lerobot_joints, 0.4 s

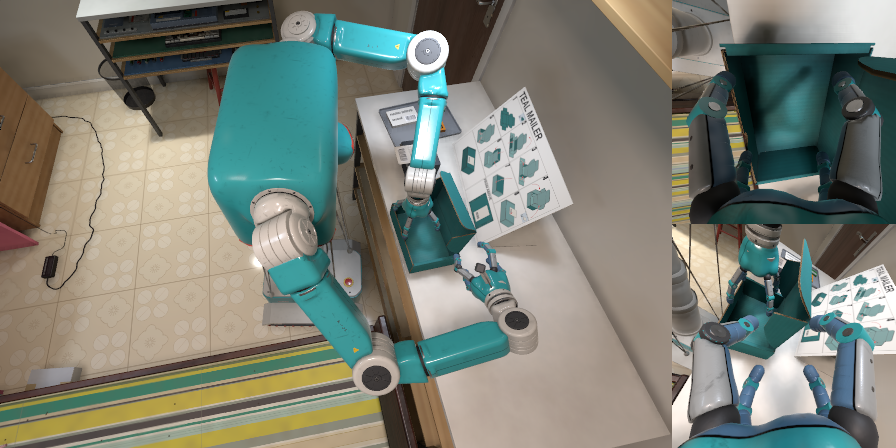R joints 32 43 -14 84 109 -89 33, 466 -233 218, -9 88 -47, 97 -2 -22, 74, tips 0 -44 123, 44 0 123, 0 44 123, -44 0 123. L joints 100 7 -108 90 87 -57 -19, 368 -46 90, 15 2 -99, 54 84 10, 126, tips 0 70 123, 70 0 123, 0 -69 124, -70 0 123. Torso joints 497. Base. Camera 135 -542 1014, -1 46 -89, 100 0 -1
{"right_j1.pos": 32.1, "right_j2.pos": 43.4, "right_j3.pos": -13.5, "right_j4.pos": 83.8, "right_j5.pos": 109.2, "right_j6.pos": -89.1, "right_j7.pos": 32.9, "right_grip.pos": 59, "right_thumb_x.pos": 0.0, "right_thumb_y.pos": -43.9, "right_thumb_z.pos": 123.3, "right_index_x.pos": 43.8, "right_index_y.pos": 0.0, "right_index_z.pos": 122.9, "right_middle_x.pos": 0.0, "right_middle_y.pos": 43.5, "right_middle_z.pos": 123.0, "right_ring_x.pos": -43.6, "right_ring_y.pos": 0.0, "right_ring_z.pos": 123.2, "left_j1.pos": 99.6, "left_j2.pos": 7.0, "left_j3.pos": -107.8, "left_j4.pos": 90.1, "left_j5.pos": 86.6, "left_j6.pos": -56.9, "left_j7.pos": -18.7, "left_grip.pos": 100, "left_thumb_x.pos": 0.0, "left_thumb_y.pos": 69.7, "left_thumb_z.pos": 123.3, "left_index_x.pos": 70.0, "left_index_y.pos": 0.0, "left_index_z.pos": 123.2, "left_middle_x.pos": 0.0, "left_middle_y.pos": -69.3, "left_middle_z.pos": 123.5, "left_ring_x.pos": -70.3, "left_ring_y.pos": 0.0, "left_ring_z.pos": 123.3, "t1.pos": 497.0, "forward.pos": 0.0, "left.pos": 0.0, "turn_left.pos": 0.0}

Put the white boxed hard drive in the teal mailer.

{"right_j1.pos": 32.1, "right_j2.pos": 43.6, "right_j3.pos": -13.7, "right_j4.pos": 83.9, "right_j5.pos": 109.3, "right_j6.pos": -88.9, "right_j7.pos": 33.0, "right_grip.pos": 59, "right_thumb_x.pos": 0.0, "right_thumb_y.pos": -44.1, "right_thumb_z.pos": 123.3, "right_index_x.pos": 44.2, "right_index_y.pos": 0.0, "right_index_z.pos": 122.9, "right_middle_x.pos": 0.0, "right_middle_y.pos": 44.6, "right_middle_z.pos": 123.3, "right_ring_x.pos": -43.0, "right_ring_y.pos": 0.0, "right_ring_z.pos": 123.1, "left_j1.pos": 99.6, "left_j2.pos": 19.0, "left_j3.pos": -106.8, "left_j4.pos": 108.4, "left_j5.pos": 88.1, "left_j6.pos": -54.8, "left_j7.pos": -15.6, "left_grip.pos": 100, "left_thumb_x.pos": 0.0, "left_thumb_y.pos": 69.7, "left_thumb_z.pos": 123.3, "left_index_x.pos": 70.1, "left_index_y.pos": 0.0, "left_index_z.pos": 123.3, "left_middle_x.pos": 0.0, "left_middle_y.pos": -69.5, "left_middle_z.pos": 123.5, "left_ring_x.pos": -70.3, "left_ring_y.pos": 0.0, "left_ring_z.pos": 123.3, "t1.pos": 496.3, "forward.pos": 0.1, "left.pos": 0.0, "turn_left.pos": 0.0}
